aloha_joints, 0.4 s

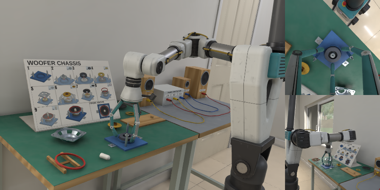R joints 100 13 -104 117 88 -77 3, 449 95 28, 0 0 -100, -17 98 0, 70, tips 0 -40 199, 37 21 199, -36 21 199. Torso joints 291. Base. Camera -217 824 435, 63 -74 -23, -74 -66 12
[1.743, 0.233, -1.816, 2.039, 1.540, -1.339, 0.054, 0.40, 0.000, -0.040, 0.199, 0.037, 0.021, 0.199, -0.036, 0.021, 0.199, 0.291, 0.000, 0.000, 0.000]

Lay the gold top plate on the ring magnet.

[1.791, 0.254, -1.759, 2.048, 1.612, -1.381, 0.033, 0.35, 0.000, -0.039, 0.199, 0.034, 0.020, 0.199, -0.034, 0.020, 0.199, 0.291, 0.000, 0.000, 0.000]
